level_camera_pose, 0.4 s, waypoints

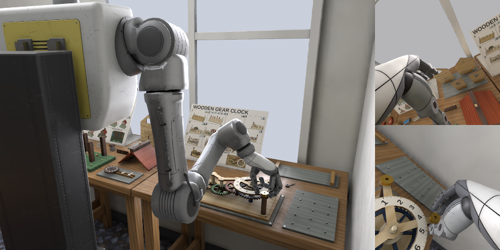R 253 510 886, 0 100 -1, 92 -1 -40, 28, tips 15 28 134, 26 73 135, 7 73 136, -11 44 71. L -286 236 1385, 0 100 0, -33 0 -94, 104, tips 9 10 133, 25 -112 135, 6 -113 135, -11 -113 131. Base. Camera 607, -1 29 96, 100 2 0
R563627472500600499592499460028t500500500i500500500m500500500r500500500 L428559596500600500467500406104t500500500i500500500m500500500r500500500 B500500500

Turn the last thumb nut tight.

R564628471499600500587501549029t500500501i500501500r500500499 L429559596
